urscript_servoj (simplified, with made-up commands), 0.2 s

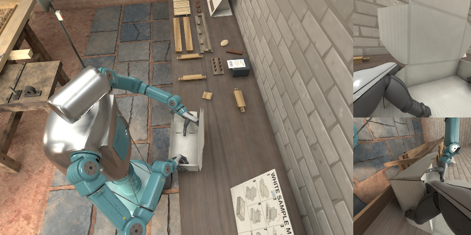R joints 44 43 -70 119 26 -55 -22, 442 -110 864, 57 -19 -80, 12 98 -15, 5, tips 12 33 124, 20 52 125, 5 53 122. L joints 25 35 -37 93 69 -31 20, 500 100 858, -2 -73 -68, -98 14 -12, 85, tips 20 3 125, 21 -98 126, 4 -97 125. Torso joints 336. Base. Camera 443 -566 2058, -2 55 -83, 100 -5 -6
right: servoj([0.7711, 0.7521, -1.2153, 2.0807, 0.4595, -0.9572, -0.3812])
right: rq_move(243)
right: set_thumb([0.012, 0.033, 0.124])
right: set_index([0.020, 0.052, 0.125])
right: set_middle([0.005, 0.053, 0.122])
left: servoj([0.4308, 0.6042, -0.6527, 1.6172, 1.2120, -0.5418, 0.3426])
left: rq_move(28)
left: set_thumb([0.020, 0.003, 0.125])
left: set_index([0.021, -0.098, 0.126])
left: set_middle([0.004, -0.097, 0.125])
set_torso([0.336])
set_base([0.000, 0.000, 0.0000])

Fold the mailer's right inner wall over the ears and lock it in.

right: servoj([0.7790, 0.7477, -1.2225, 2.0644, 0.4775, -0.9669, -0.3916])
right: rq_move(242)
right: set_thumb([0.012, 0.032, 0.124])
right: set_index([0.020, 0.053, 0.125])
right: set_middle([0.005, 0.055, 0.122])
left: servoj([0.4143, 0.5908, -0.6660, 1.5857, 1.2151, -0.4926, 0.2694])
left: rq_move(68)
left: set_thumb([-0.009, -0.008, 0.121])
left: set_index([0.021, -0.097, 0.126])
set_torso([0.334])
